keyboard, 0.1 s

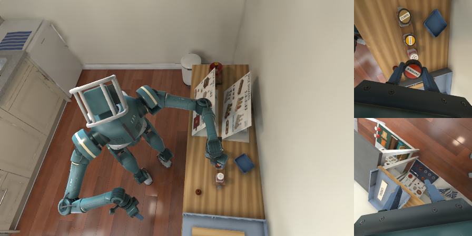R -330 1200 72, 28 90 -34, -60 44 67, 60. L 120 1128 316, 15 98 -12, 84 -19 -51, 45. Base. Camera 2192, -9 87 48, 100 10 0

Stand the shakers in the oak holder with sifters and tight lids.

L> d6 f16 s15 i1 q6 j2 x10
